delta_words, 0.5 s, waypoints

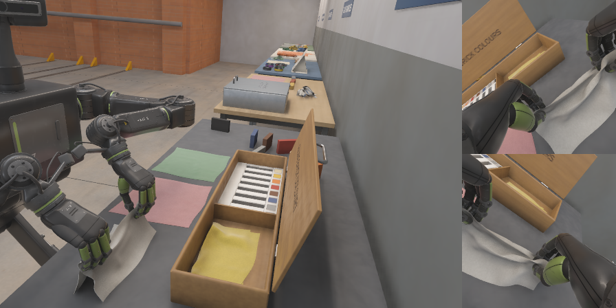R -255 477 529, 1 100 9, 98 0 -18, 0, tips 16 43 122, 21 57 125, 4 59 124, -13 54 121, -28 56 109. L -212 474 688, -2 99 -10, -94 2 34, 0, tips 16 -42 122, 21 -56 124, 4 -56 125, -13 -53 121, -28 -54 109. Base. Camera 1357, 3 39 92, 100 -7 0

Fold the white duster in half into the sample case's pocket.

R right 10 up 35 away 3 tipaway 0t500508497i499493498m500497499r500500500l500499500 L right 7 up 35 away 3 tipaway 0t500498499i500502499m500501500r500499500l500499500 B500500500
